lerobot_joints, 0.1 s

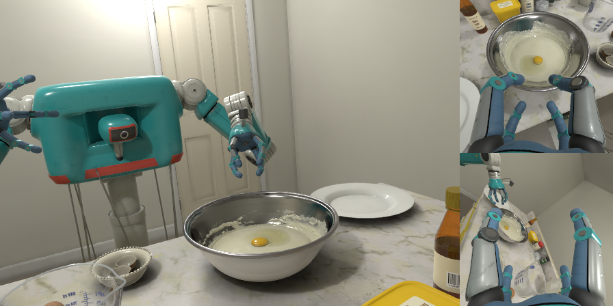R joints 26 34 12 133 -95 67 -105, 412 -179 352, 48 87 -7, 88 -47 10, 126, tips 0 -73 123, 72 0 123, 0 72 123, -72 0 123. L joints 19 39 -4 133 -139 89 -26, 463 275 160, 69 -25 -68, 21 -83 52, 55, tips 0 34 123, 34 0 123, 0 -34 123, -34 0 123. Torso joints 528. Camera 1242 -89 393, -90 37 -22, 39 91 -10
{"right_j1.pos": 25.6, "right_j2.pos": 33.7, "right_j3.pos": 11.9, "right_j4.pos": 133.2, "right_j5.pos": -94.7, "right_j6.pos": 67.0, "right_j7.pos": -104.8, "right_grip.pos": 100, "right_thumb_x.pos": 0.0, "right_thumb_y.pos": -72.5, "right_thumb_z.pos": 123.2, "right_index_x.pos": 72.4, "right_index_y.pos": 0.0, "right_index_z.pos": 123.3, "right_middle_x.pos": 0.0, "right_middle_y.pos": 72.4, "right_middle_z.pos": 123.3, "right_ring_x.pos": -72.4, "right_ring_y.pos": 0.0, "right_ring_z.pos": 123.3, "left_j1.pos": 18.5, "left_j2.pos": 39.3, "left_j3.pos": -3.8, "left_j4.pos": 133.4, "left_j5.pos": -139.0, "left_j6.pos": 89.4, "left_j7.pos": -25.7, "left_grip.pos": 44, "left_thumb_x.pos": 0.0, "left_thumb_y.pos": 34.4, "left_thumb_z.pos": 122.6, "left_index_x.pos": 33.9, "left_index_y.pos": 0.0, "left_index_z.pos": 122.8, "left_middle_x.pos": 0.0, "left_middle_y.pos": -34.0, "left_middle_z.pos": 122.8, "left_ring_x.pos": -33.9, "left_ring_y.pos": 0.0, "left_ring_z.pos": 122.8, "t1.pos": 528.0}

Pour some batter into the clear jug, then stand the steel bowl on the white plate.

{"right_j1.pos": 25.6, "right_j2.pos": 33.7, "right_j3.pos": 11.8, "right_j4.pos": 133.2, "right_j5.pos": -94.7, "right_j6.pos": 67.0, "right_j7.pos": -104.8, "right_grip.pos": 100, "right_thumb_x.pos": 0.0, "right_thumb_y.pos": -72.5, "right_thumb_z.pos": 123.2, "right_index_x.pos": 72.3, "right_index_y.pos": 0.0, "right_index_z.pos": 123.3, "right_middle_x.pos": 0.0, "right_middle_y.pos": 72.3, "right_middle_z.pos": 123.3, "right_ring_x.pos": -72.3, "right_ring_y.pos": 0.0, "right_ring_z.pos": 123.3, "left_j1.pos": 18.4, "left_j2.pos": 39.1, "left_j3.pos": -4.1, "left_j4.pos": 133.2, "left_j5.pos": -139.3, "left_j6.pos": 89.0, "left_j7.pos": -25.8, "left_grip.pos": 44, "left_thumb_x.pos": 0.0, "left_thumb_y.pos": 34.4, "left_thumb_z.pos": 122.6, "left_index_x.pos": 34.3, "left_index_y.pos": 0.0, "left_index_z.pos": 122.9, "left_middle_x.pos": 0.0, "left_middle_y.pos": -34.3, "left_middle_z.pos": 122.9, "left_ring_x.pos": -34.3, "left_ring_y.pos": 0.0, "left_ring_z.pos": 122.9, "t1.pos": 528.0}
